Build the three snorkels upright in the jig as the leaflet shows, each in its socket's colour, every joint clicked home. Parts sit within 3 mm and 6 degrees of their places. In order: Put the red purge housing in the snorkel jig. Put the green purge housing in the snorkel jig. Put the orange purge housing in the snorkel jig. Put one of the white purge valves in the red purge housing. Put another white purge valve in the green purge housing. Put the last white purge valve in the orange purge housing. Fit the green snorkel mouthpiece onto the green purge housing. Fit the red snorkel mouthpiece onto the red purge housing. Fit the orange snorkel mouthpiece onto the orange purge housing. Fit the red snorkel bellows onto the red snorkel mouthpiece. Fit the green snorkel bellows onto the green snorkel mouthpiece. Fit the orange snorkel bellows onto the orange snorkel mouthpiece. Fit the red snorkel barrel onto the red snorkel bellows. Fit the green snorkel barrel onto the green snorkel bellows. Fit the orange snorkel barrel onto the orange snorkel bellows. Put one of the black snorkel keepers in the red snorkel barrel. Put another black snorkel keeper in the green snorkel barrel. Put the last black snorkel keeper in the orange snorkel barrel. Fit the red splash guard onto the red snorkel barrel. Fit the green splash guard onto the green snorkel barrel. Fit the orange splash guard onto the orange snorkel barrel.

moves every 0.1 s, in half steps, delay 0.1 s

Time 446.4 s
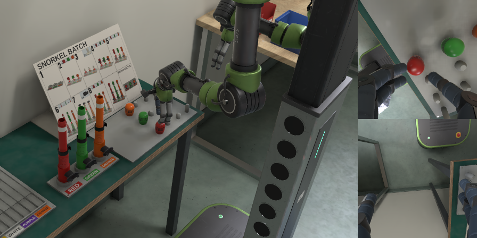C538 R576760683500600500440500420126t500425646i512574647m488574647e641699626 L516786617500600500466500594033t500526645i512476646m488476647e566699533

hold
L500514496t500504500i500495500m500495500
L500528494
L500544496m500496500
L500550496t500502500
L500550498
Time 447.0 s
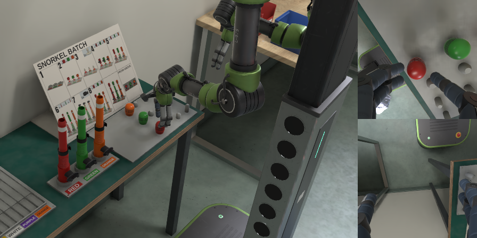C538 R577760683500600500440500420126t500425646i512574647m488574647e641699626 L516791616500600500466500594041t500529645i512471646m488471647e566699533

L500542498
L502528498
hold
hold
hold
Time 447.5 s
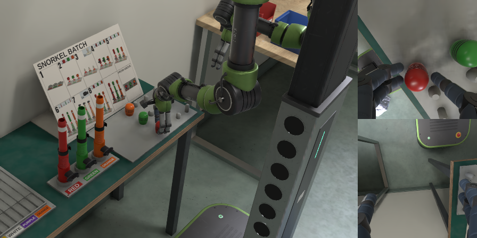C538 R576760683500600500440500420126t500425646i512574647m488574647e641699626 L516797616500600500466500594042t500530645i512471646m488471647e564700536

L500500500
hold
Lt500496500i500504500m500505499
Lt500489500i500511500m500511499
L502498498t500495499i500503500m500504499
L502496498t500498500i500501500m500502500
L500492498t500497500i500502500m500502500
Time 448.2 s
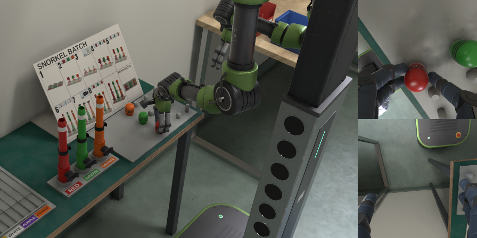C538 R576760683500600499440500420126t500425646i512574647m488574647e641699626 L516797616500600500466500594031t500524645i512476646m488476646e564700536

L494472494t500489497i500508498m500508498
L487448487t500485495i500511497m500511497
L468422469t500487495m500511497
L452404450i500511497m500512497
L437392435
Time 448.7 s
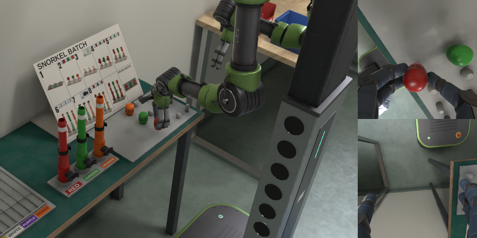C538 R576760683500600499440500420126t500425646i512574647m488574647e641699626 L515791614500600500466500594028t500522645i512477646m488477646e566699534

L431386429t500486496i500513497m500514496
L427382426498500500500t500484494i500514496m500515495
L426382424t500483494i500515496m500516495
L424382424
L424382424i500514495
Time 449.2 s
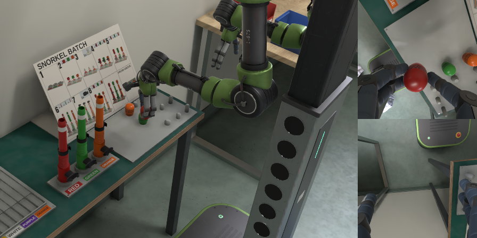C538 R577760683500600500440500420126t500425646i512574647m488574647e641699626 L500768600500600500466500594027t500522645i512478646m488477646e575698534

L424382424
L424384424
L426384424
L424384424
L422388422
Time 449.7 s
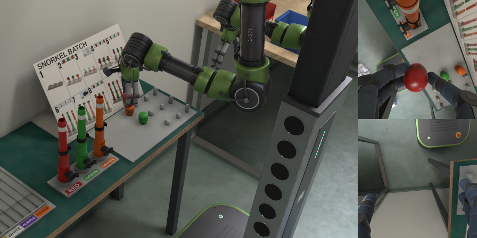C538 R576760683500600500440500420126t500425646i512574647m488574647e641699626 L486746586500600500466500594027t500522645i512478646m488478646e574699542

L416396415496500500500
L409420409
L401444400
L394466394
L390480389
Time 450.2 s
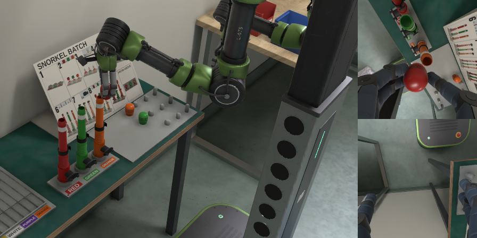C538 R576760683500600499440500420126t500425646i512574647m488574647e641699626 L469730570500600499466501594027t500522645i512478646m488478646e558701549

L390488389
L394492392
L403494400
L416496413
L441508437
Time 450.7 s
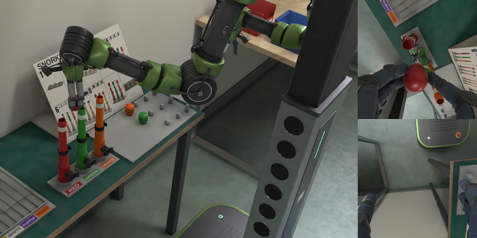C538 R576760683500600500440500420126t500425646i512574647m488574647e641699626 L450728552501600499466501594027t500522645i512478646m488478646e537699546

L465520461
L483520481
L495514492498500502500
hold
hold
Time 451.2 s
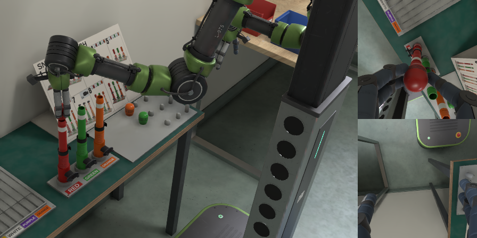C538 R576759683500600500440500420126t500425646i512574647m488574647e641698626 L441731543501600498466502594027t500522645i512478646m488478646e529697544

hold
hold
L506504500496500502500
L508508501494500506500
L508518501
L506524502
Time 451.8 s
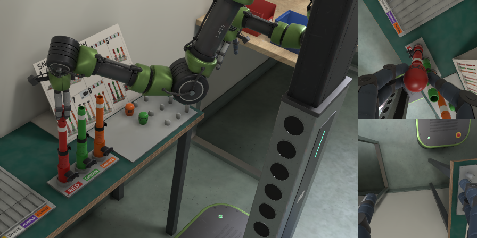C538 R576759683500600500440500420126t500425646i512574647m488574647e641698626 L442732543500600497466503594027t500522645i512478646m488478646e530697544

L504528502
L504528500
L502520500
hold
L502504500
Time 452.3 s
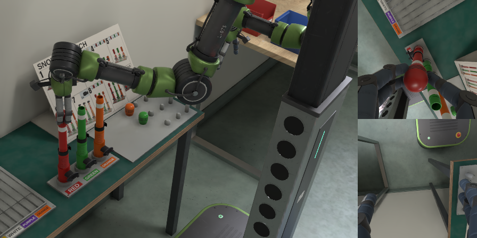C538 R576759683500600500440500420126t500425646i512574647m488574647e641698626 L442737543498600495466504594027t500522645i512478646m488478646e532698545

hold
hold
L502510498t500472487i500523491m500525490
L502518498t500461476i500533484m500535482
L504524498t500460476i500534484
L504530498i500534484
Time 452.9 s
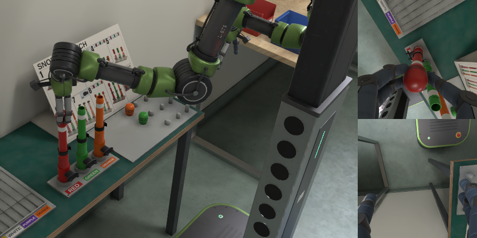C538 R576760683500600500440500420126t500425646i512574647m488574647e641698626 L442737544498600495466504594026t500521644i512478646m488478646e532698545

L504536498t500462477m500536482
L504542498t500461475m500534484
hold
hold
hold
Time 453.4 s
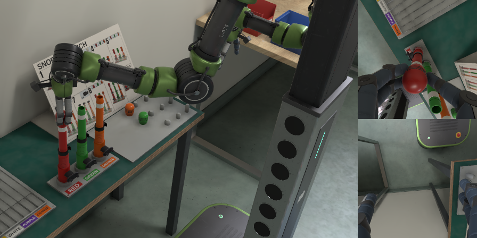C538 R577760683500600499440499420126t500425646i512574647m488574647e641698626 L442738544496600495466504594025t500519643i512478645m488477645e532698545

hold
L504524498t500479491i500519494m500519494
L504512498t500501500i500501500m500501500
L502506498t500502500i500499500m500499500
L502502498t500503500i500498500m500498500
L500492498t500502500i500498500m500498500
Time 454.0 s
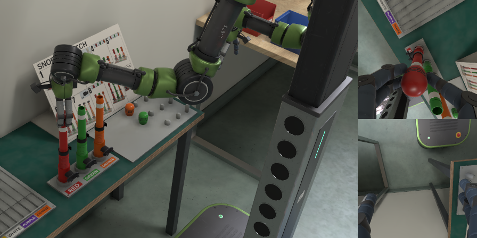C538 R576760683500600500440500420126t500425646i512574647m488574647e641699626 L442739544498600495466504594030t500522642i512476646m488474645e533698545

L504482498
L506462500i500499500
L508442505
L520430528m500501500
L540434555502498500500
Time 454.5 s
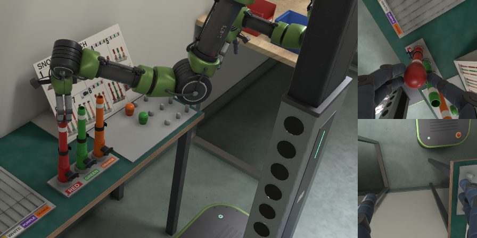C538 R577759683500600500440500420126t500425646i512574647m488574647e641699626 L442734544498600495466504594033t500523642i512474646m488473645e532698545

L561458587t500503501i500498500m500500501
L578482608502496498500t500505502m500499501
L587504619502496498500i500498501m500498501
L591514625502496498500t500504502
L591520625
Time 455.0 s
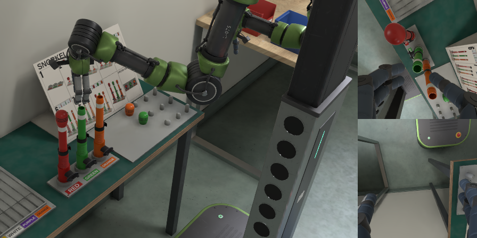C538 R576759683500600500440500420126t500425646i512574647m488574647e641698626 L454728561498600496464503593039t500528644i512472646m488472646e541700548

L589526625504496498500t500502501
L587536621
L583548619504496498500
L580566610
L574584602504496500500
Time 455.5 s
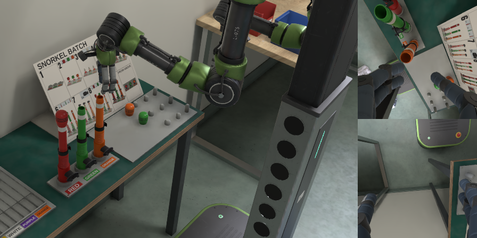C538 R576760683500600500440500420126t500425646i512574647m488574647e641699626 L470734585500600497462503593041t500530645i512471647m488472646e556701549

L571598596
L569604592
L567608589502498500500
L565608589502498500500
L565608589504496500500
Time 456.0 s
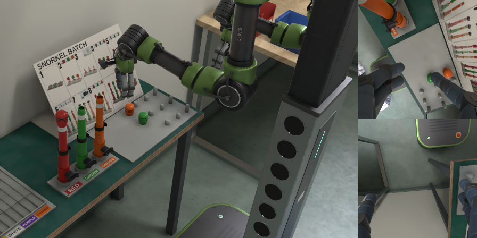C538 R576759683500600500440500420126t500425646i512574647m488574647e641699626 L483753603500600498460502592041t500530645i512472647m488472646e564701544

L565608589
L565608589
L561604587504498500500
L556596579
L549584566
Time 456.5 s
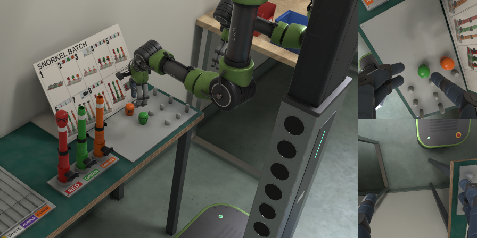C538 R576759683500600500440500420126t500425646i512574647m488574647e641699626 L495773620500600499459501591041t500530645i512472647m488472646e561701543

L536572547
L524558530
L513538513
L506520506
hold
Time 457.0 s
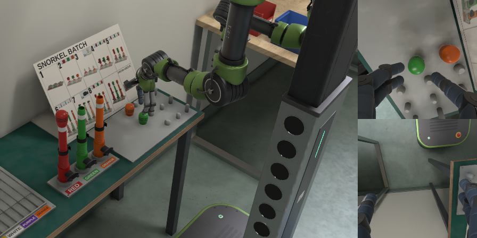C538 R576760683500600499440500420126t500425646i512574647m488574647e641699626 L500786628500600500458500591041t500530645i512472647m488472646e557701547

hold
hold
hold
L500514496500498500500
L498528496
L498544496
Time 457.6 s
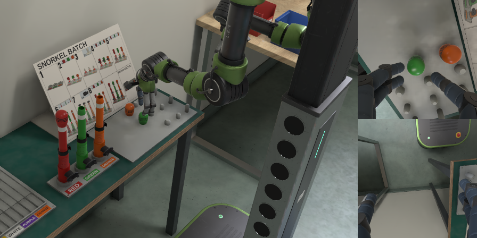C538 R576760683500600499440500420126t500425646i512574647m488574647e641699626 L500787628500600500458500591041t500530645i512472647m488472646e557701547

L500552496
L500550498
L502542498502500500500
L502528498
hold
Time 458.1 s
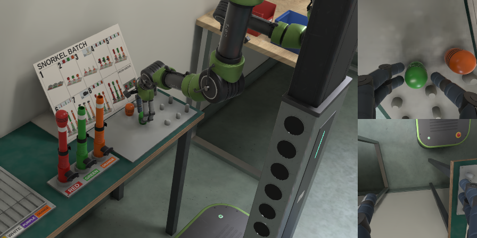C538 R576760683500600499440500420126t500425646i512574647m488574647e641699626 L500796628500600500458500591041t500530645i512472647m488472646e554701550

hold
hold
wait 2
Lt500492500i500506500m500508500
L502496498t500489500m500510500
Lt500495500m500505500
